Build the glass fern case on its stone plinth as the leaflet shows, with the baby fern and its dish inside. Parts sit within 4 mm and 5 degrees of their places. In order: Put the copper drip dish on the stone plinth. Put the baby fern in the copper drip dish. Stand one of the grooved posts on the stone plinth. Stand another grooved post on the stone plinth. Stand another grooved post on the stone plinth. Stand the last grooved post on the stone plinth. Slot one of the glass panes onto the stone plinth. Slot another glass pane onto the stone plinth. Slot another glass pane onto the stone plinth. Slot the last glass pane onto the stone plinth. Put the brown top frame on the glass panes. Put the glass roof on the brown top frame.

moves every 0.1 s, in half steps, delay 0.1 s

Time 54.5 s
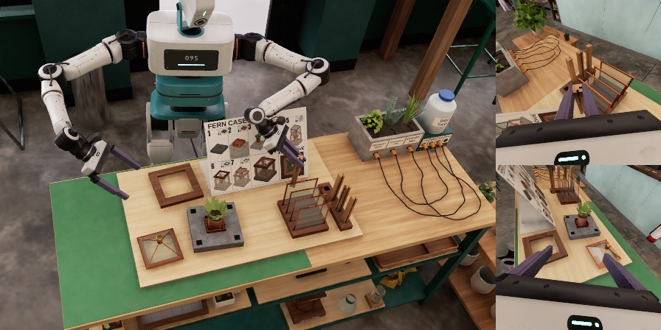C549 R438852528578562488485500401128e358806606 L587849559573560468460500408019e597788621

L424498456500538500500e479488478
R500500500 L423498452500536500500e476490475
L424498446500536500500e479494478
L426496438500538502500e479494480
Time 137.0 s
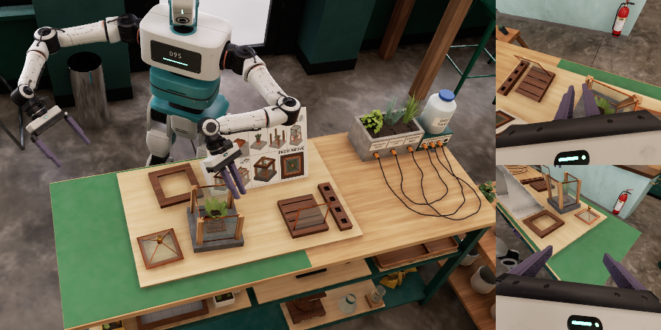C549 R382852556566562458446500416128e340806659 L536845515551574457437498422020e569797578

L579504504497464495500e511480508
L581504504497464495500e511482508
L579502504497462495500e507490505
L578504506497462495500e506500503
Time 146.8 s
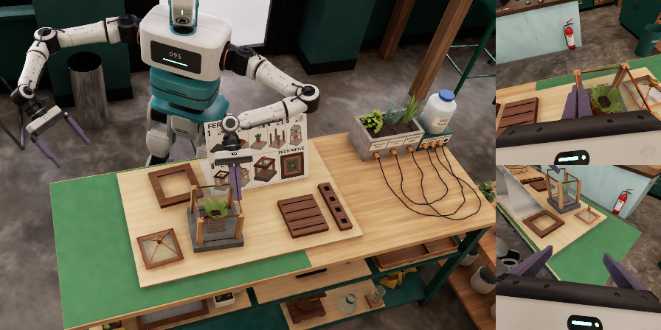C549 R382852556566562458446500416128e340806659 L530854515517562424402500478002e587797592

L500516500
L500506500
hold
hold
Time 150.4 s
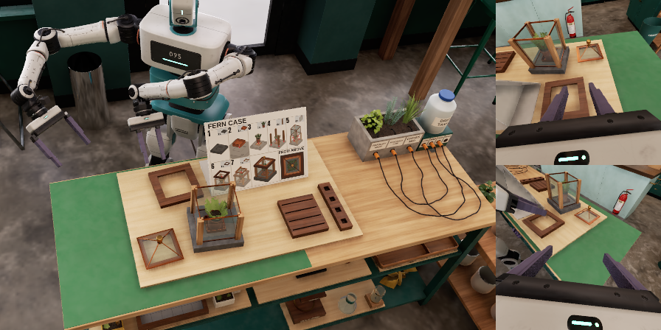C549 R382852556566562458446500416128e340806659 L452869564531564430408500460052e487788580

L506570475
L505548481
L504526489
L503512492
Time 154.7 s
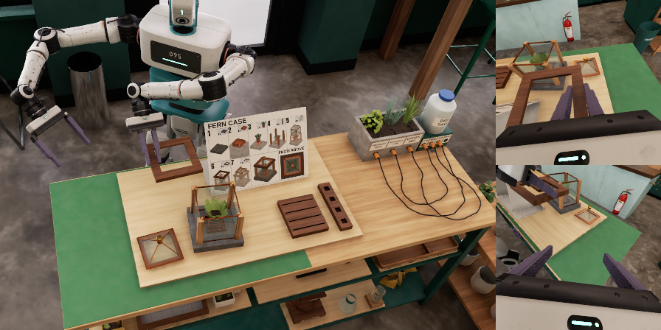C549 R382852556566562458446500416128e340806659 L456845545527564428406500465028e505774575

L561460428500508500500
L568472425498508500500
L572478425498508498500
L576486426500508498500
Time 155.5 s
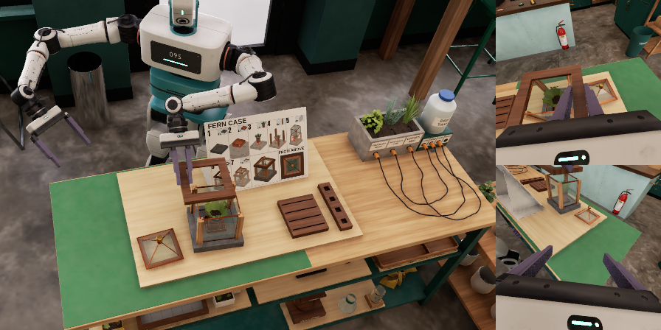C549 R382852556566562458446500416128e340806659 L488837514518565426403500477028e547771574

L552542458498504498500
L530550477498502498500
L509544494
L500528500
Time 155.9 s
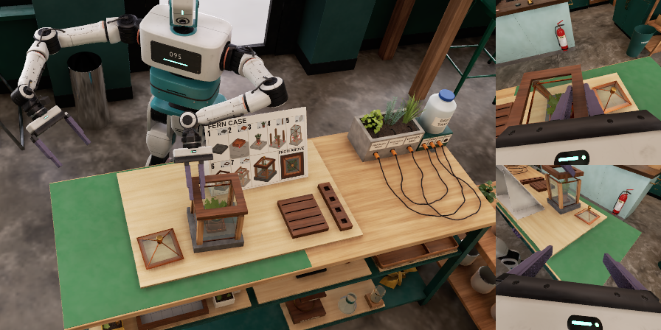C549 R382852556566562458446500416128e340806659 L495847508517564425402500478028e552777574

L498512500
L500506502
L500502502
hold
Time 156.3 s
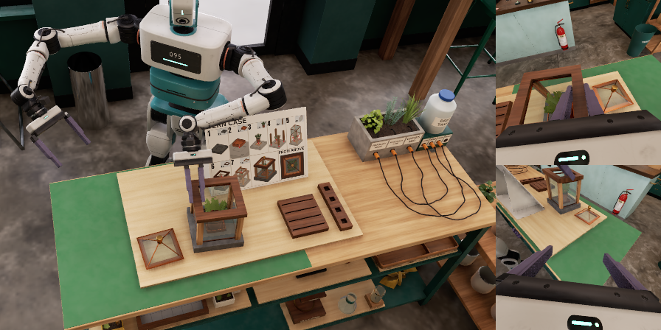C549 R382852556566562458446500416128e340806659 L495849508517564425402500478028e552778573

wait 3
L500502500
L500504500
L500506500
L500506500
L500506500
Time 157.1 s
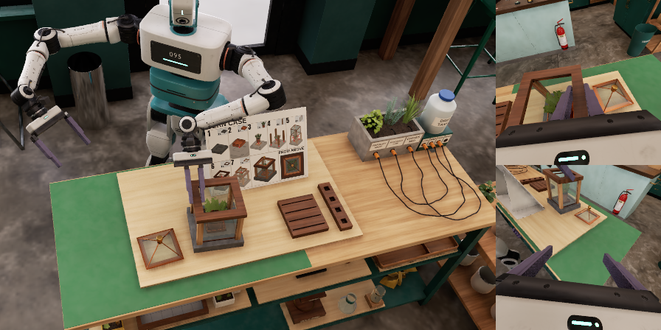C549 R382852556566562458446500416128e340806659 L495850508517564425402500478028e552778573

L500506500
L500508500
L500510500
L500510500
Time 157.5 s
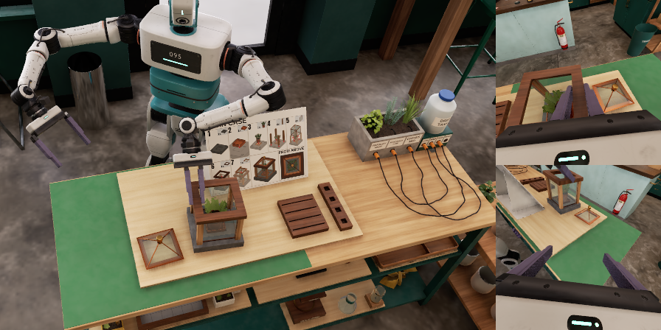C549 R382852556566562458446500416128e340806659 L495851508517564425402500478028e551779572

hold
L500502502
L502502500
hold
hold
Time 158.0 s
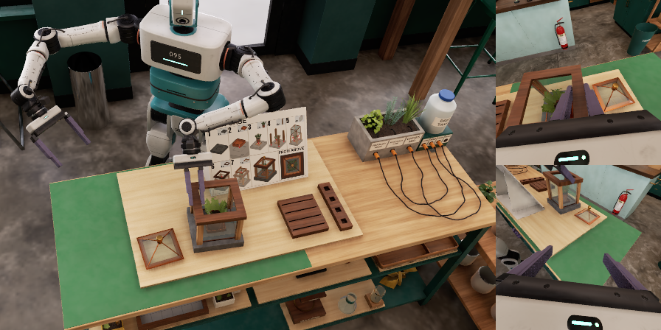C549 R382852556566562458446500416128e340806659 L495852508517564425402500478028e551780572

L500502500500500500519
hold
hold
hold
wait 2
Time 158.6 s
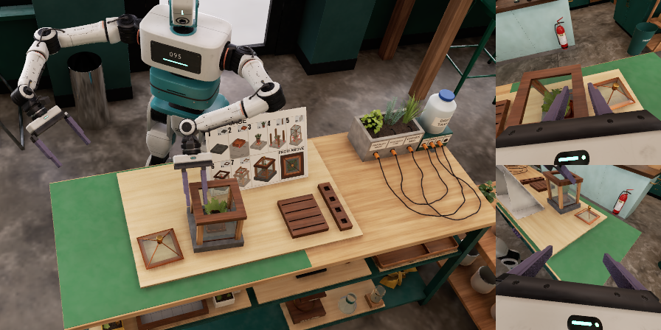C549 R382852556566562458446500416128e340806659 L495853508517564425402500478047e551780572

hold
L500500500
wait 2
L498476514e501480506
L492452525
L471444525498498500500
L451456516498494500500
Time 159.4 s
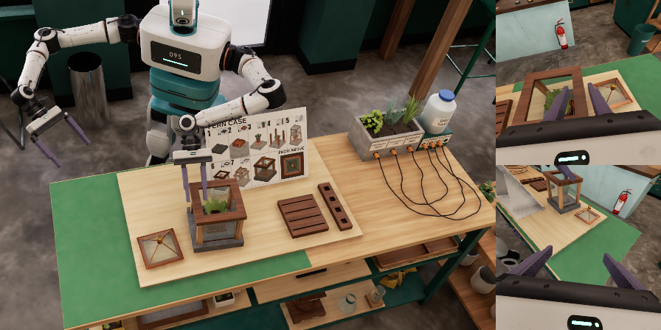C549 R382852556566562458446500416128e340806659 L494846512517564425402500478047e550775573

L432490492496490499500
L422526472496488497500
L419542462494488497500
L419544462494490499500e390540491
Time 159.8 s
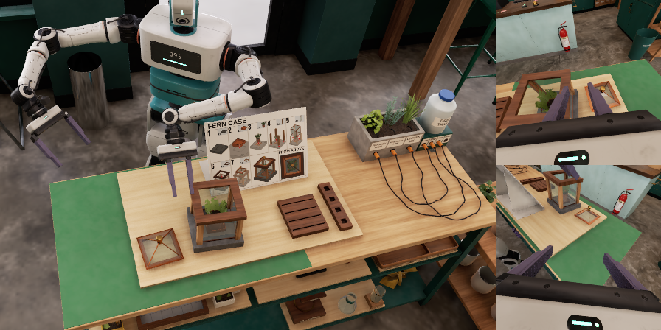C549 R382852556566562458446500416128e340806659 L479846509523562425404501471047e529779569

L428552459494492499500e401546499
L439560455494492499500
L460570452496494499500
L478572453498496502500
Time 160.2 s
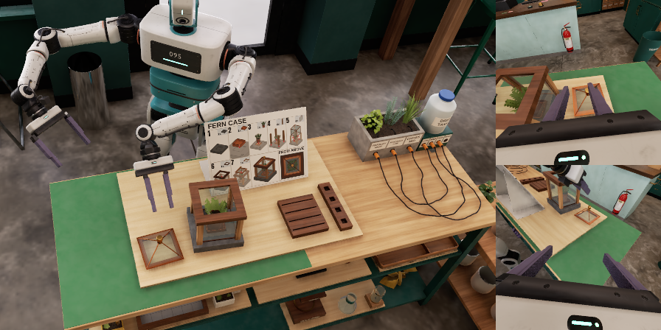C549 R382852556566562458446500416128e340806659 L464858500530559425407501463047e509791570

L494560462
L503542474
L505524483498502500500
L504512490
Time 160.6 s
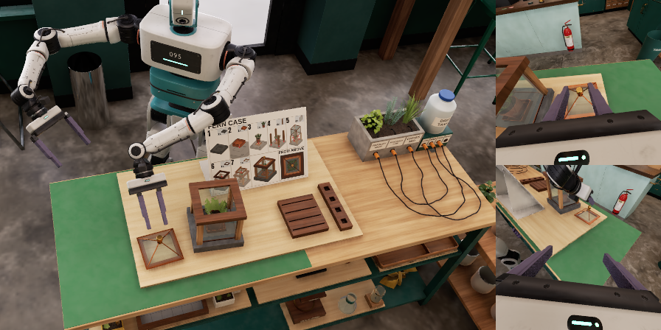C549 R382852556566562458446500416128e340806659 L463869493531559425408500462047e505799571

L500506498
hold
hold
hold
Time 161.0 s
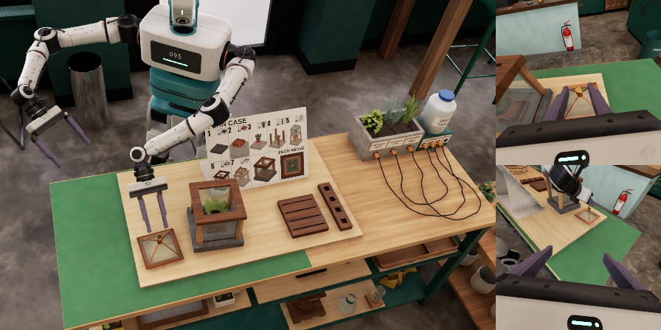C549 R382852556566562458446500416128e340806659 L463871492531558425407500463047e505800571

hold
L504514490
L507528483
L507536481
L507536481
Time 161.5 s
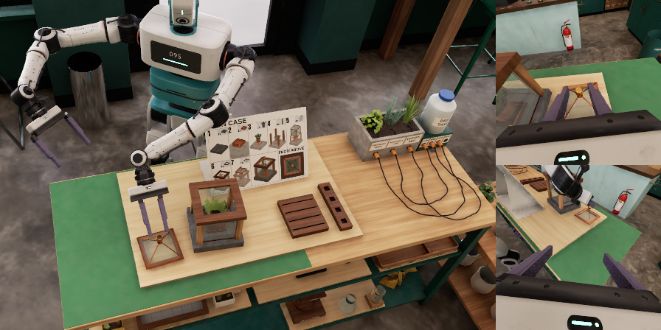C549 R382852556566562458446500416128e340806659 L464875489531558425407500462047e504804571

L507532483
L506526487
L503516492
hold
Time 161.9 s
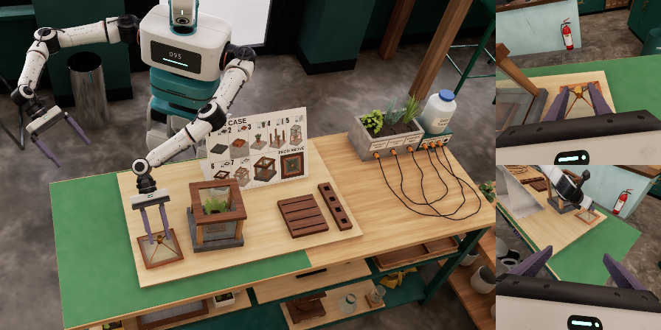C549 R382852556566562458446500416128e340806659 L465881486531558425407500462047e502808572

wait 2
L500500500500500500460
L500500500500500500460
L500500500500500500460
hold
L500500500500500500460
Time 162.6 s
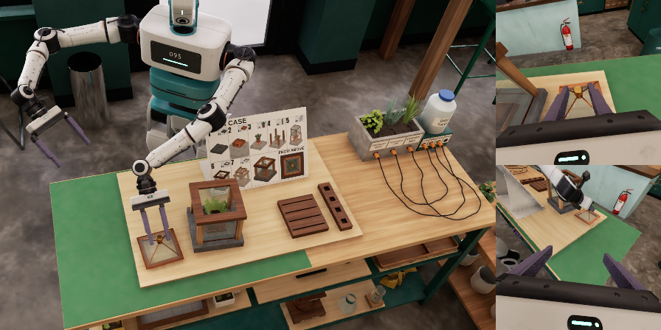C549 R382852556566562458446500416128e340806659 L465881486531558425407500463035e502809572

L500500500500500500476
hold
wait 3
L500470500
L498440502
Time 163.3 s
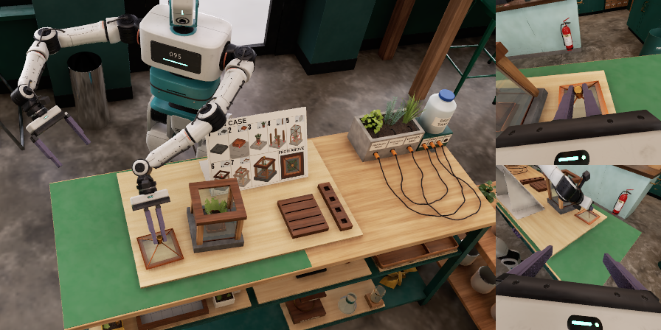C549 R382852556566562458446500416128e340806659 L465881487530558425407500463021e503807572

L493412505
L487402514
L485396518
L488398520500500500500e510432502
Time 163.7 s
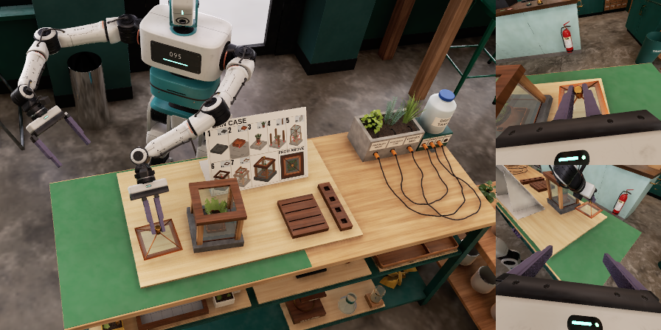C549 R382852556566562458446500416128e340806659 L463862488530558425407500463021e506794570

L496398522
L504398523500502500500
L522404524500504500500
L542414526498504500500
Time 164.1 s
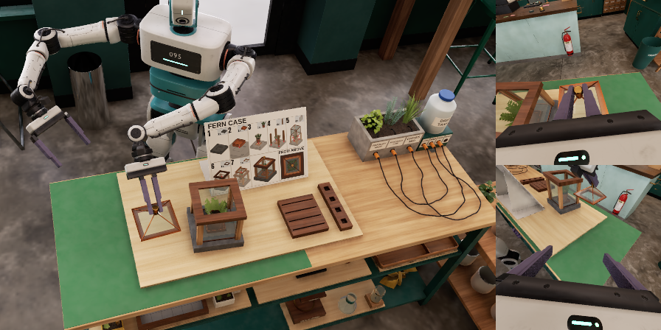C549 R382852556566562458446500416128e340806659 L463840493529559424407500464021e513780571

L565432524498504500500
L581448522500506498500
L592462522500506500500
L595470525500506500500e608470519
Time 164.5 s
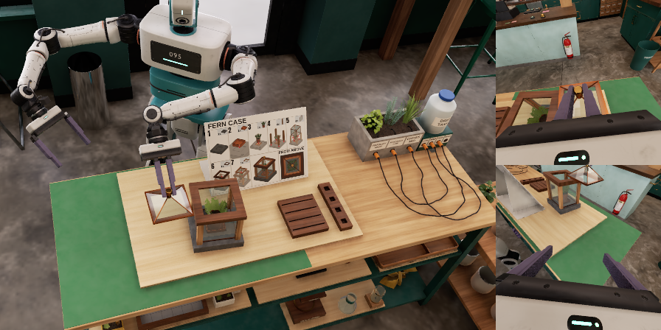C549 R382852556566562458446500416128e340806659 L477826499525558423405500469021e534770572

L597476527500506500500
L596482529500506498500
L596492533500506498500
L593504535500506500500
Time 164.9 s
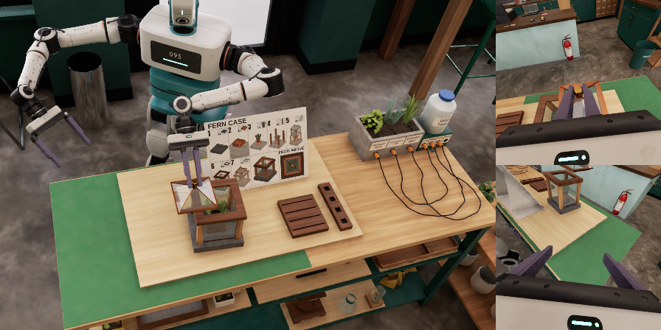C549 R382852556566562458446500416128e340806659 L498821505521558421403500474021e558768579

L576526532500506500500
L552548525e553524521
L526554513e521518506
L508544503
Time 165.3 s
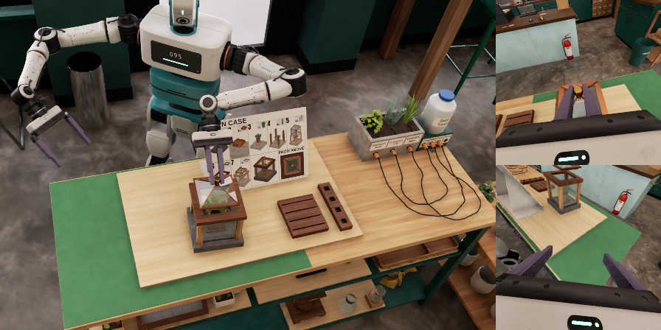C549 R382852556566562458446500416128e340806659 L513828511518558420403500478021e571773584

L500528500
L500514500
hold
hold
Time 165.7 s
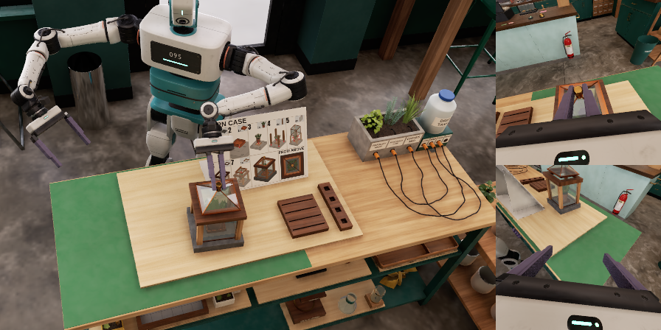C549 R382852556566562458446500416128e340806659 L513834511519558421403500477021e570775583

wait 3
L500500502
L498502502502502500500
L498504502
L500504502
L500506502
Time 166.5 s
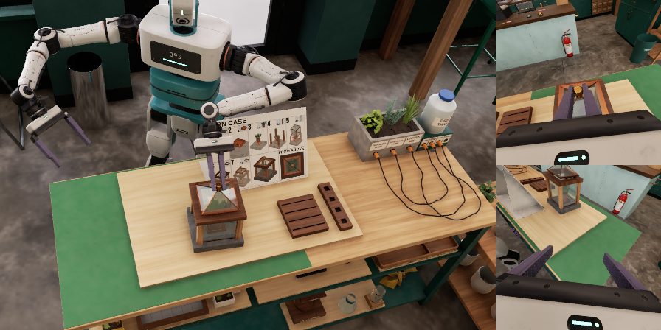C549 R382852556566562458446500416128e340806659 L513835512518559421402500478021e571775583

L500506500
L500506500
L500504500
L500504502
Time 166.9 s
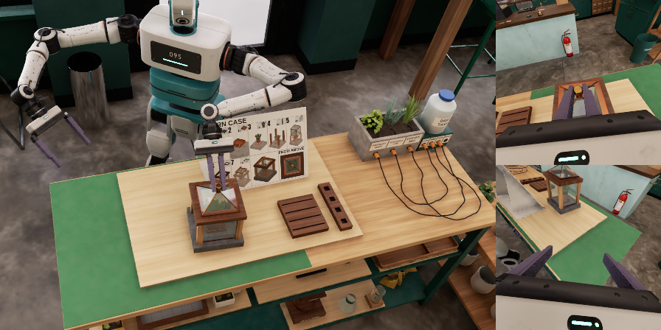C549 R382852556566562458446500416128e340806659 L513836512518559421402500478021e570776583

L500506502
L500506500
hold
hold
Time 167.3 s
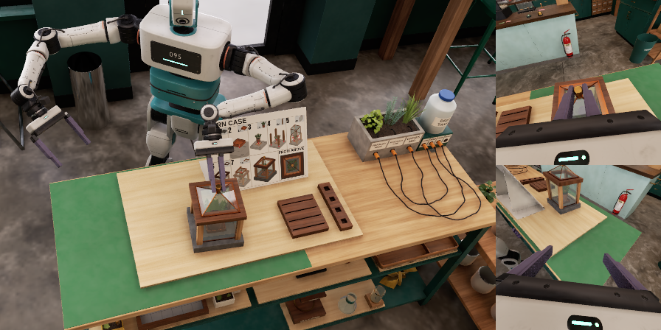C549 R382852556566562458446500416128e340806659 L513837512518558421402500478021e570776583

hold
L500500500
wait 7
L500500500500500500521
hold
hold
hold
hold
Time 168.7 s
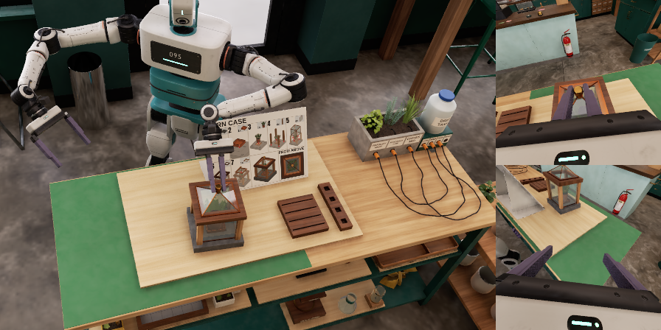C549 R382852556566562458446500416128e340806659 L513837512518558421402500478042e570776583

hold
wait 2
L498482512
L496460526500500500540
L502440537500500500540
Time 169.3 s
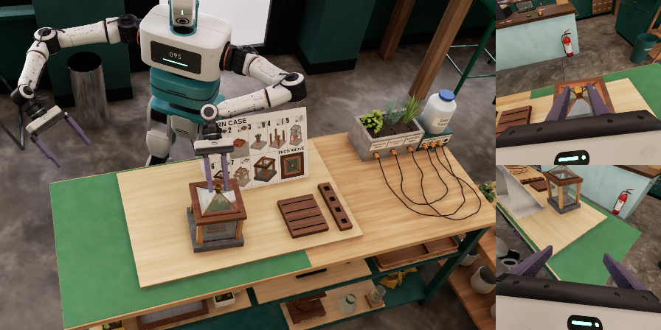C549 R382852556566562458446500416128e340806659 L512834513518558421402500478042e571775584

L513434543500500500540
L537446545500500500540
L562462541500500500523e566508554
L573474537
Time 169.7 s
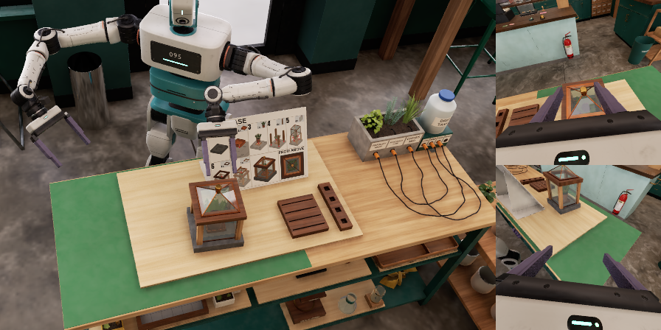C549 R382852556566562458446500416128e340806659 L517822523517558421402500479082e581774592

L567482532
L553486523
L538490517500498498500
L523494510
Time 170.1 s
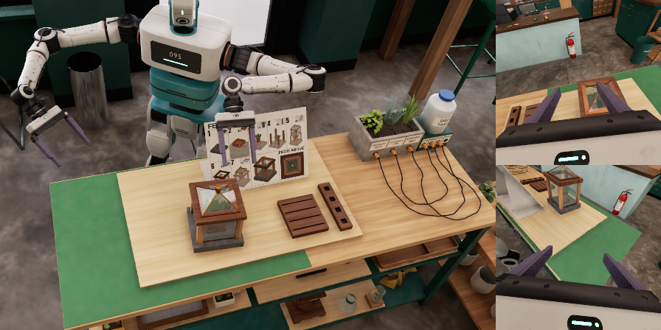C549 R382852556566562458446500416128e340806659 L531818529517558421402500479090e592781602

L511498504
hold
hold
L500498500
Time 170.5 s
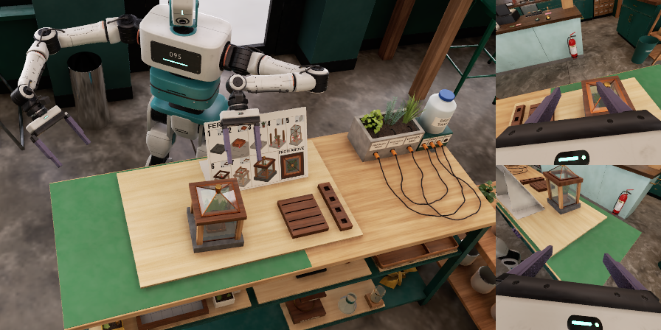C549 R382852556566562458446500416128e340806659 L533818530518558421402500478090e593782603

hold
hold
hold
hold
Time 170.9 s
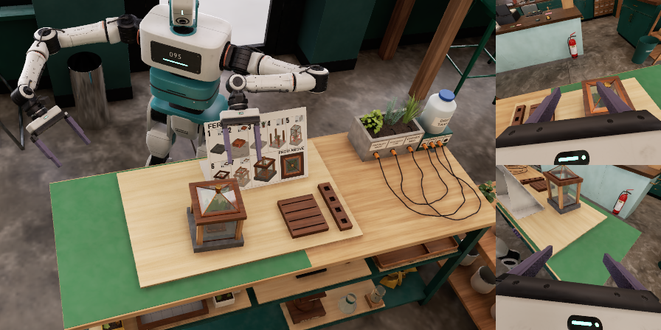C549 R382852556566562458446500416128e340806659 L533817530518558421402500478090e593782603

hold
hold
hold
hold
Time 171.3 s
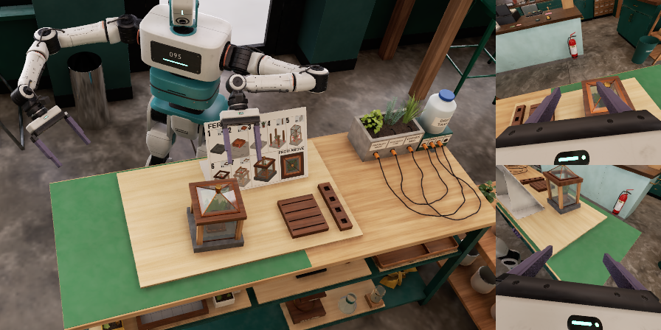C549 R382852556566562458446500416128e340806659 L533817530518558421402500478090e593782603

hold
hold
hold
hold
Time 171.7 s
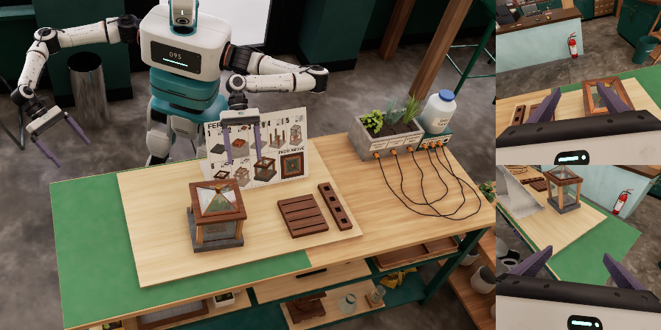C549 R382852556566562458446500416128e340806659 L533817530518558421402500478090e593782603

done
